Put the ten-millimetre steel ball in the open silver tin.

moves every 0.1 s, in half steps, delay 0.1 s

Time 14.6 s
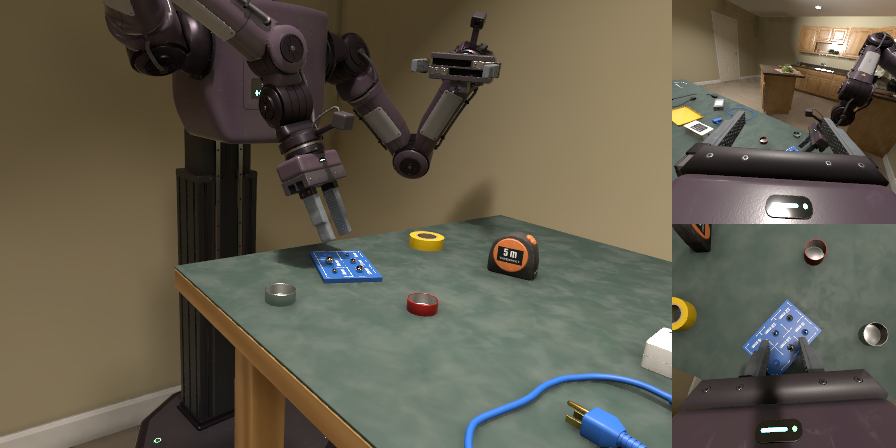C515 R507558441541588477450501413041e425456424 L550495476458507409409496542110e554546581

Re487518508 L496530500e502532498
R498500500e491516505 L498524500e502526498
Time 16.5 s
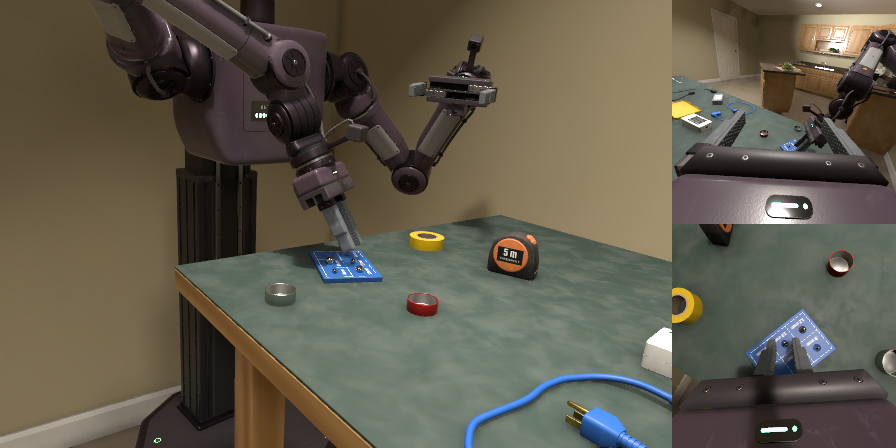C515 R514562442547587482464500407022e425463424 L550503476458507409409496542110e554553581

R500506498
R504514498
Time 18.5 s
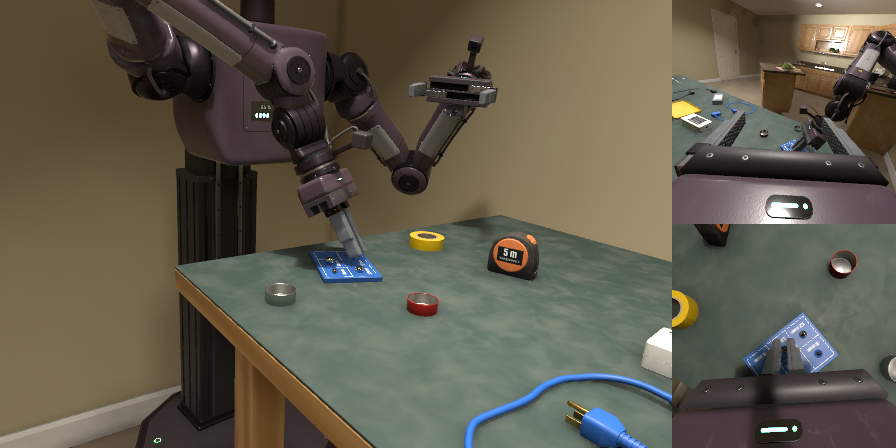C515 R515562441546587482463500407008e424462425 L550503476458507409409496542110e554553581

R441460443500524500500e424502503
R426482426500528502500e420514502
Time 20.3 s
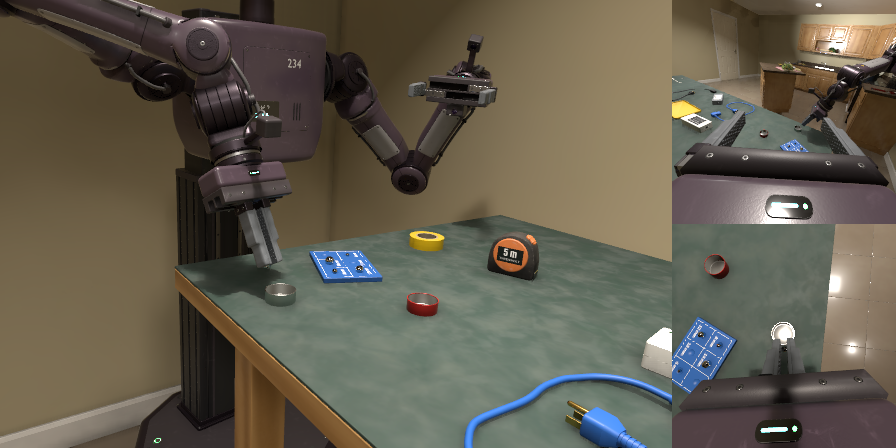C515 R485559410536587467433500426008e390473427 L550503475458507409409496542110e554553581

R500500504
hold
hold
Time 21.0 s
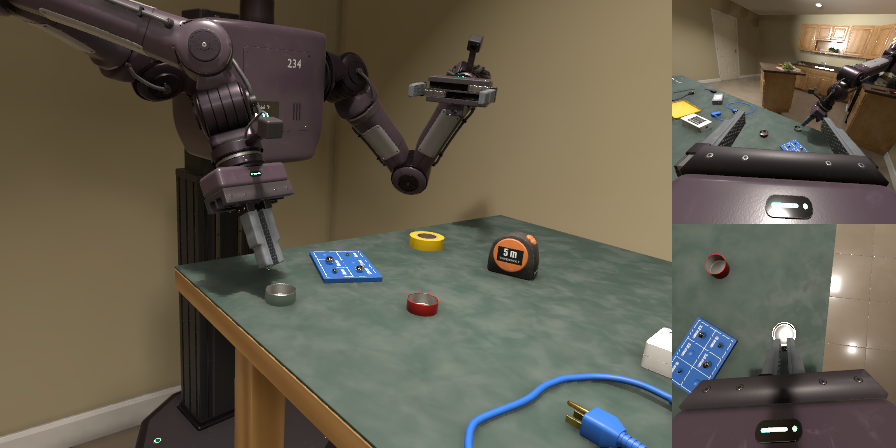C515 R486560409536587467432500426008e393472426 L549503476458507409409496542110e554553581

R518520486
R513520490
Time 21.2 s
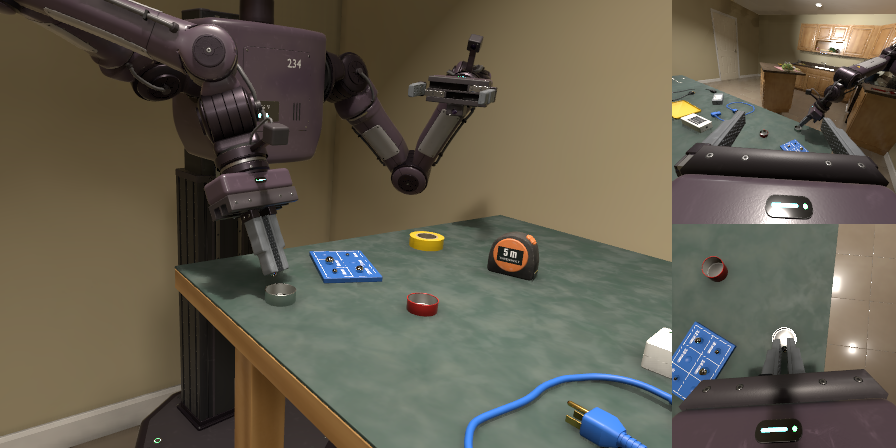C515 R489563407536588467433500426008e396472425 L550503475458507409409496542110e554553581

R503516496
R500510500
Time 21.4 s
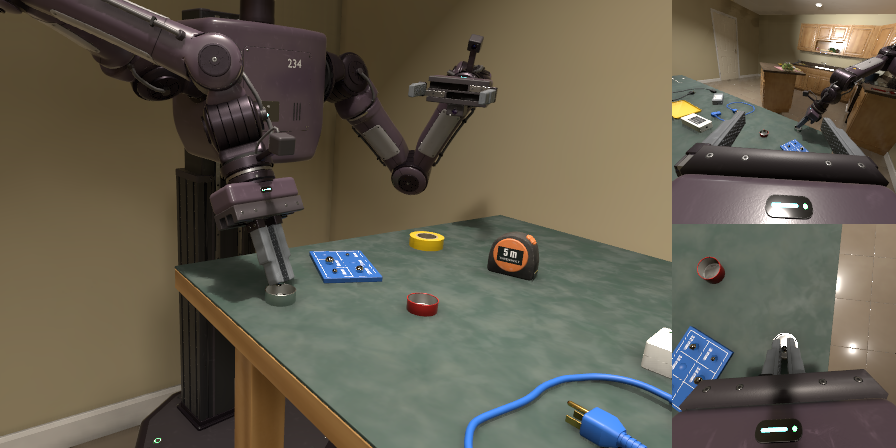C515 R490565406536587467433500426008e397472425 L550503475458507409409496542110e554553581

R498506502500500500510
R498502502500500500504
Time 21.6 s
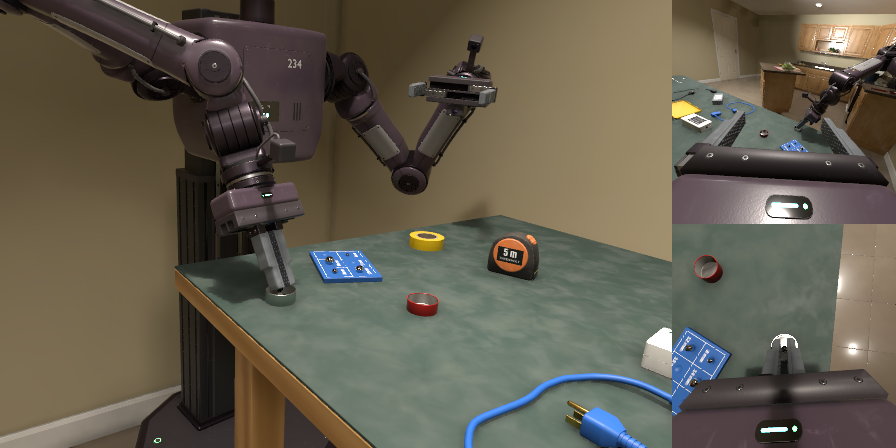C515 R490566406536587467433500426008e398472424 L550503475458507409409496542110e554553581

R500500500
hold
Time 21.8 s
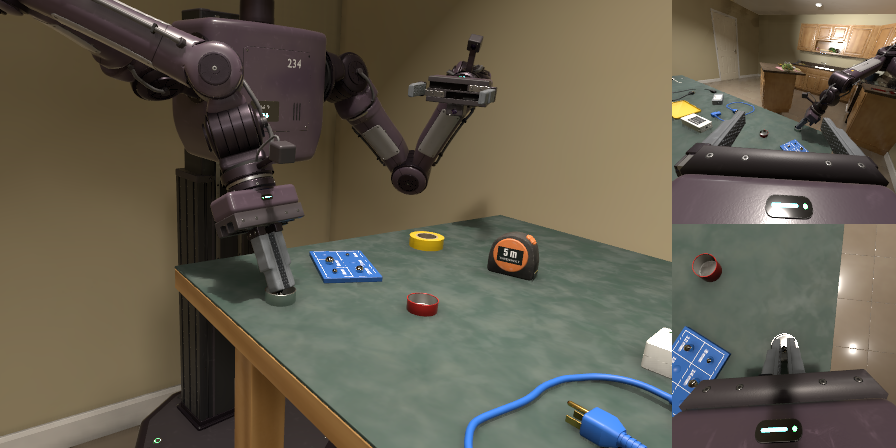C515 R490566406536587467433500426009e398472424 L550503475458507409409496542110e554553581

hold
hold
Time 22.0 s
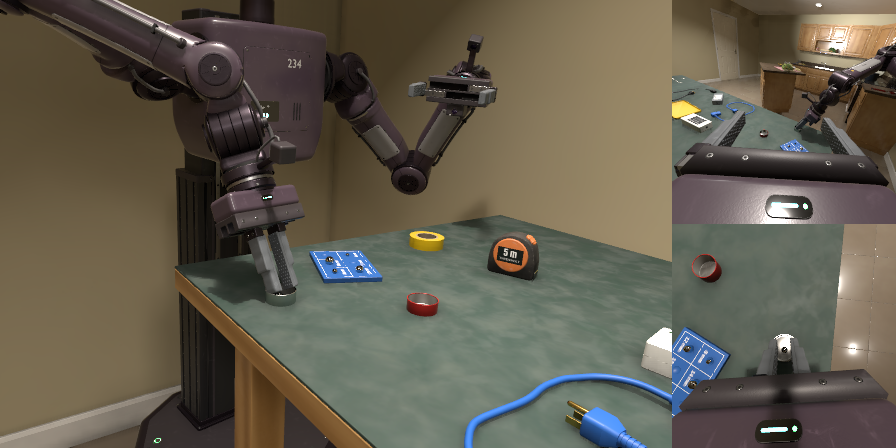C515 R490566406536587467433500426013e398472424 L550503475458507409409496542110e554553581

hold
hold
R498490502
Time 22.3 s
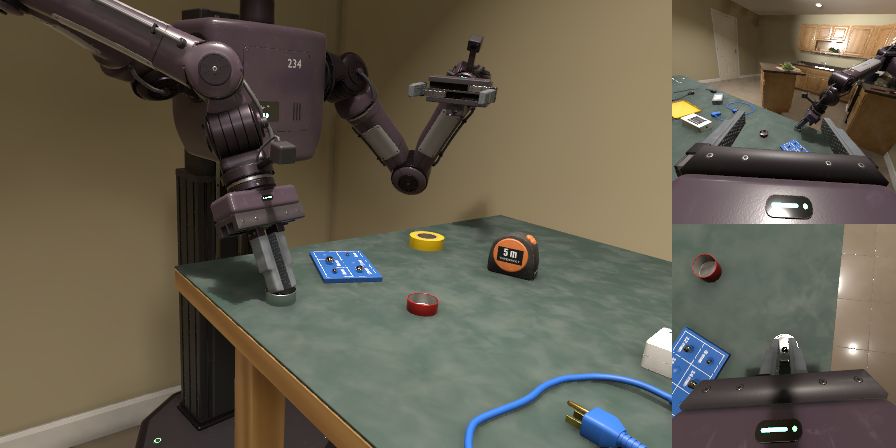C515 R490566406536587467433500426012e398472424 L550503475458507409409496542110e554553581

R498480502500500500527
R497462504
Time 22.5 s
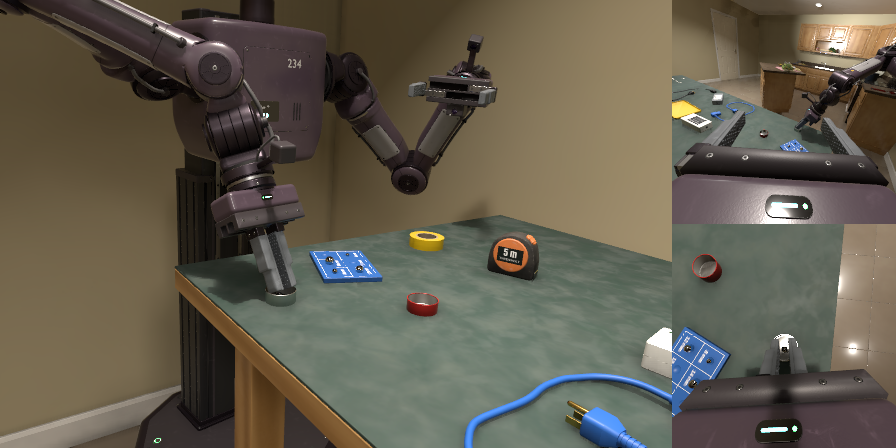C515 R490564406536587467433500426012e397472425 L550503475458507409409496542110e554553581

R493448505500500500540e481492510
R487432512500500500540e471494514
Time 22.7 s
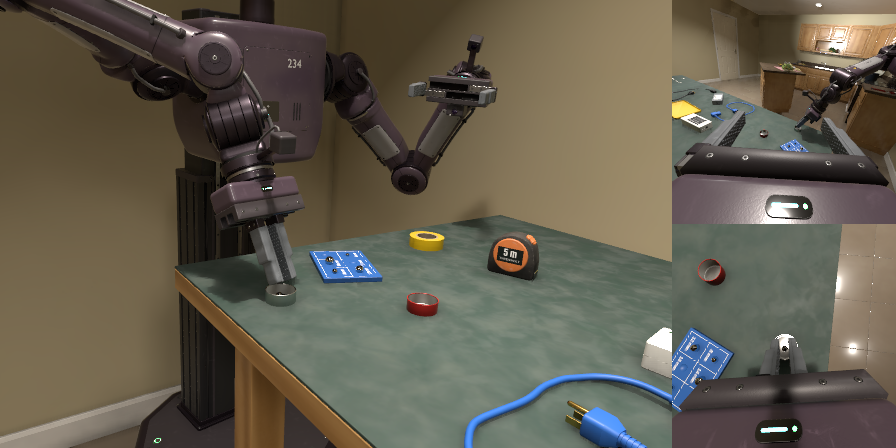C515 R490560407536587467433500426012e395471426 L550503475458507409409496542110e554553581

R482426516500500500540
R482432516500500500540
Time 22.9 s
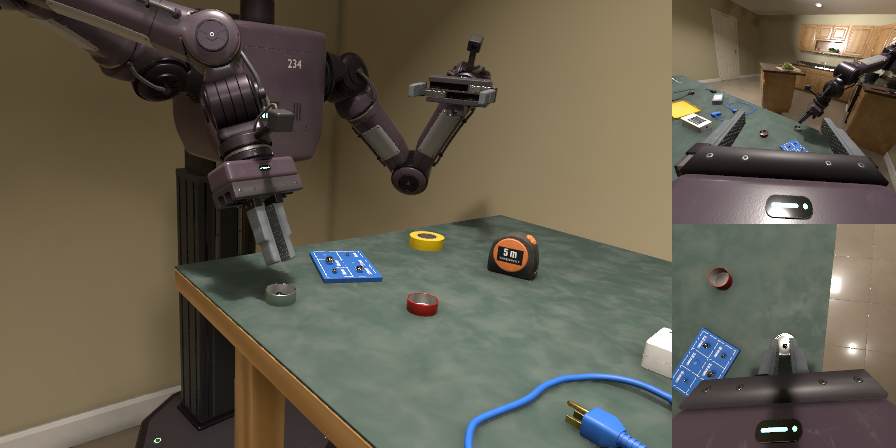C515 R488552408536587467433500426029e391470428 L550503475458507409409496542110e554553581

R482444516500500500540
R487462512500500500540
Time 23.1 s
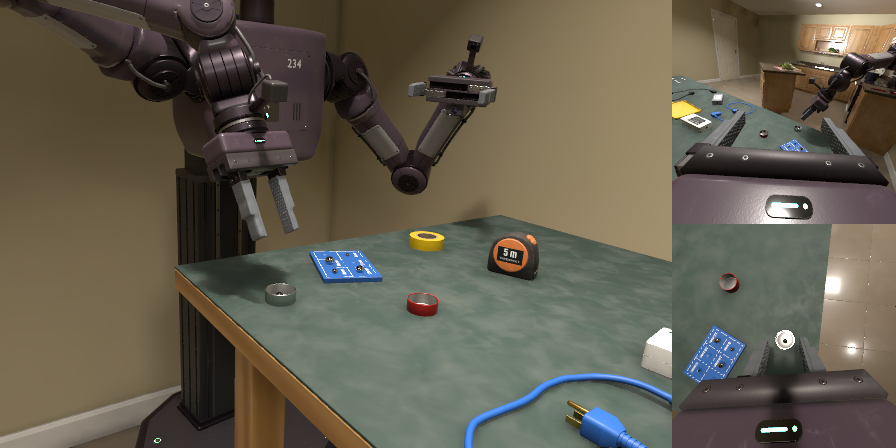C515 R486545410536587467433500426058e388470430 L550503476458507409409496542110e554553581

R493478507500500500540
R494490503500500502531
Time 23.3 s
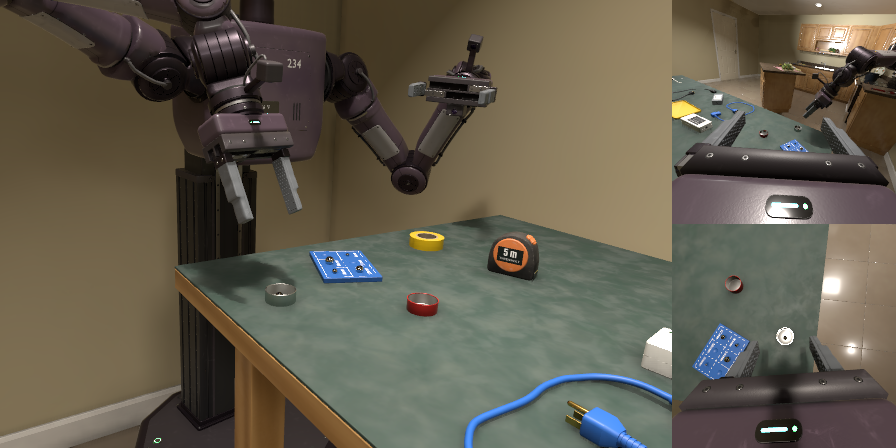C515 R485542411536587467433500426087e387469431 L550503476458507409409496542110e554553581

hold
R500498502
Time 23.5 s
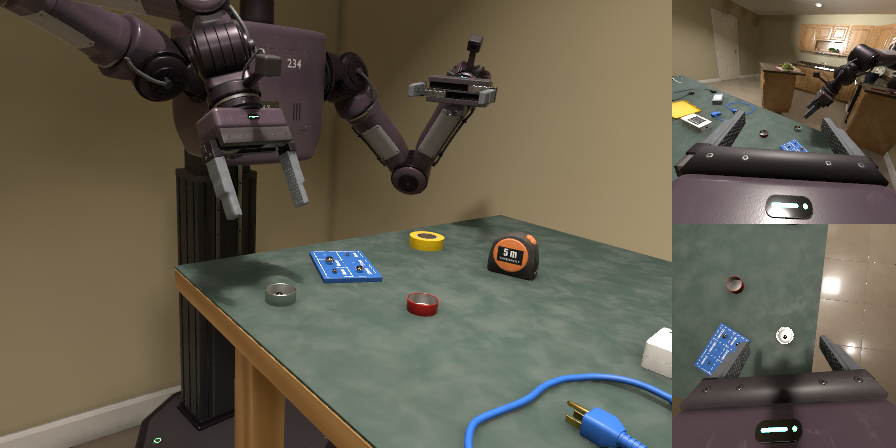C515 R485541411536588467433500426110e387469431 L550503475458507409409496542110e554553581

hold
R498498502
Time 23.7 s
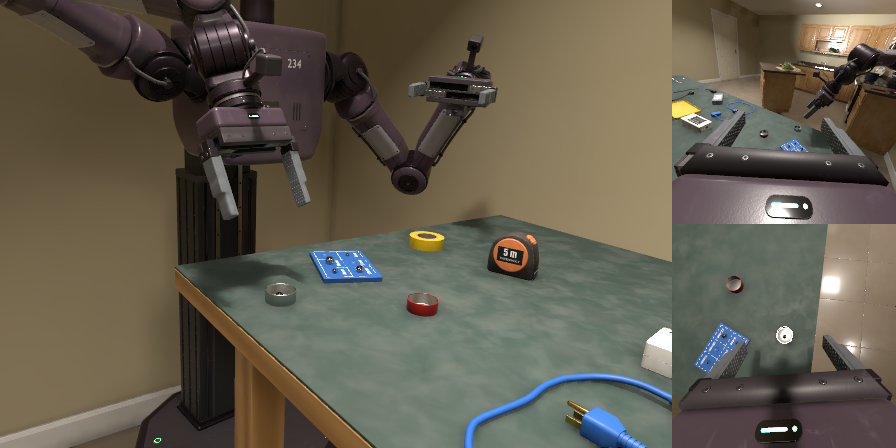C515 R485541411536588467433500426110e387469431 L550503475458507409409496542110e554553581

hold
hold
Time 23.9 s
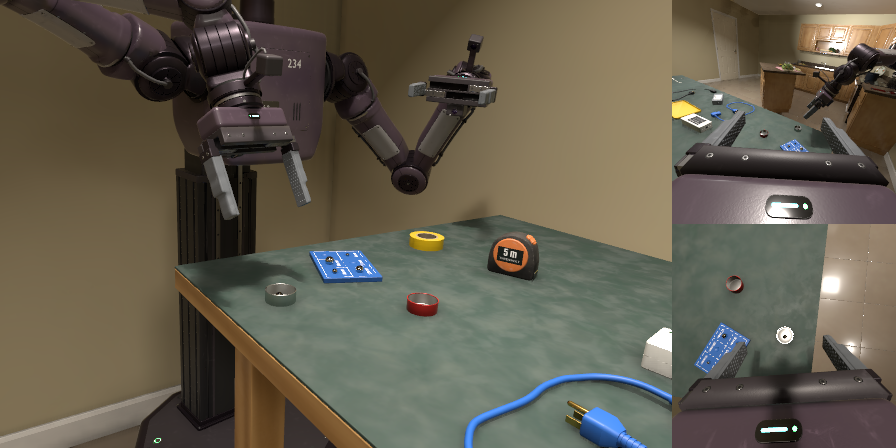C515 R485541411536588467433500426110e387469431 L550503475458507409409496542110e554553581

hold
hold
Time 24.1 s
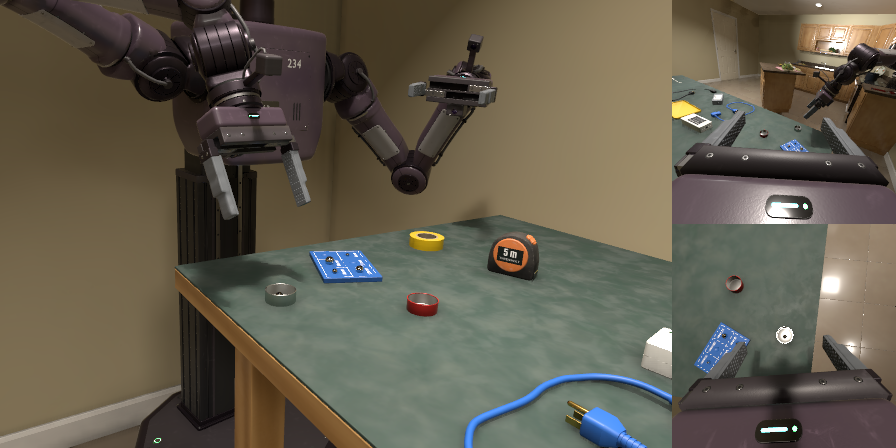C515 R485541411536588467433500426110e387469431 L550503475458507409409496542110e554553581

hold
hold
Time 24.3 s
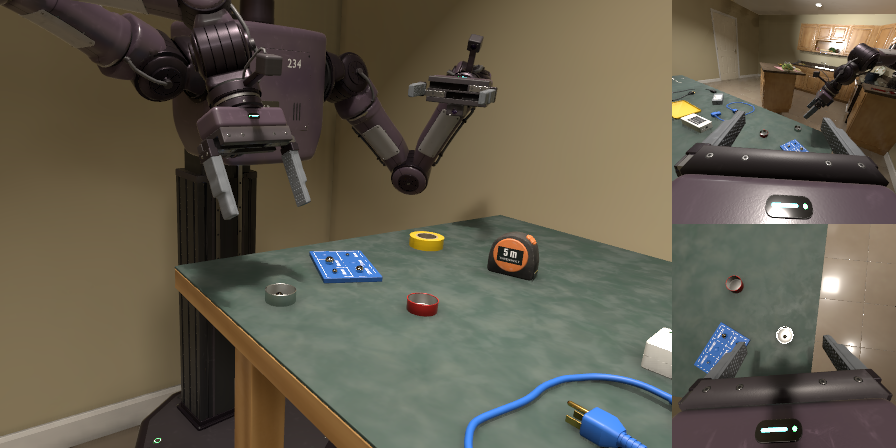C515 R485541411536588467433500426110e387469431 L550503475458507409409496542110e554553581

hold
hold
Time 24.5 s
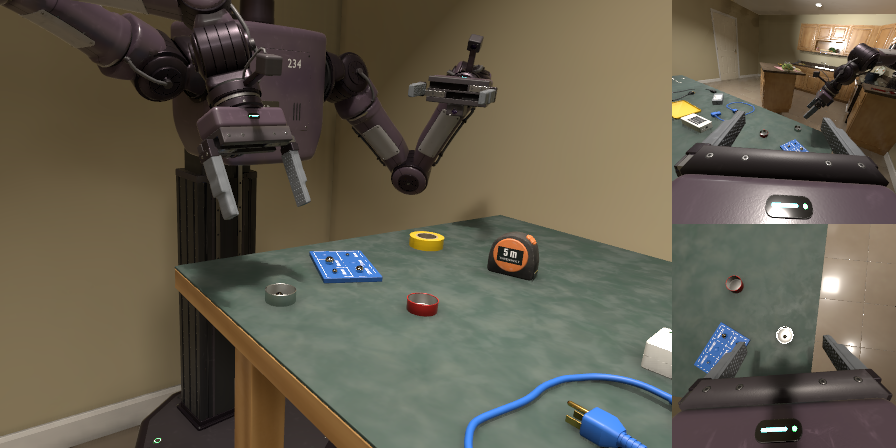C515 R485541411536588467433500426110e387469431 L550503475458507409409496542110e554553581

done
